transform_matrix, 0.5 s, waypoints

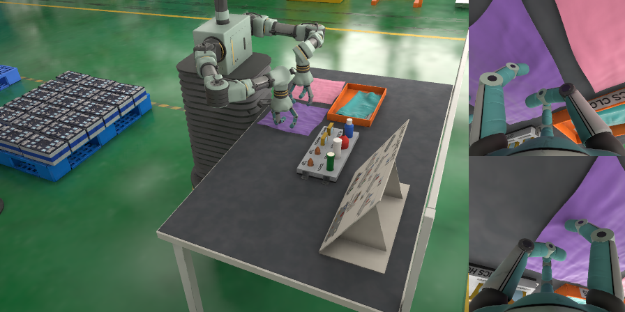R 437 -277 22, 0 0 -100, 6 100 0, 54, tips 0 23 115, 35 21 147, -36 21 146. L 452 -55 40, 1 0 -100, 6 100 0, 56, tips 0 -26 111, 36 -20 147, -35 -20 146. Base. Camera 1060 -1712 990, -43 69 -58, 88 47 -9
right matrix: -0.998 0.057 0.004 0.437 0.057 0.998 0.000 -0.277 -0.004 0.001 -1.000 0.022; gripper: 0.054; thumb: 0.000 0.023 0.115; index: 0.035 0.021 0.147; middle: -0.036 0.021 0.146
left matrix: -0.998 0.058 0.008 0.452 0.058 0.998 0.002 -0.055 -0.008 0.002 -1.000 0.040; gripper: 0.056; thumb: 0.000 -0.026 0.111; index: 0.036 -0.020 0.147; middle: -0.035 -0.020 0.146
base: 0.000 0.000 0.000

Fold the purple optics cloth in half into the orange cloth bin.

right matrix: -0.998 0.057 0.002 0.437 0.057 0.998 0.001 -0.277 -0.002 0.001 -1.000 0.020; gripper: 0.055; thumb: 0.000 0.023 0.111; index: 0.036 0.021 0.146
left matrix: -0.998 0.060 0.006 0.451 0.060 0.998 0.000 -0.056 -0.006 0.001 -1.000 0.038; index: 0.036 -0.021 0.147
